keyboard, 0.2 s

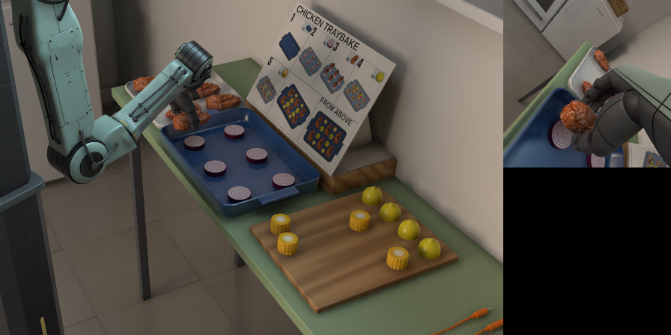R -139 965 1638, 22 97 14, -49 -1 87, 49, tips 19 22 149, 31 91 150, 8 89 150, -13 52 67. Base. Camera 1900, 1 56 83, 100 -2 0

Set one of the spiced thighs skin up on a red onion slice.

> d3 f1 s6 x15
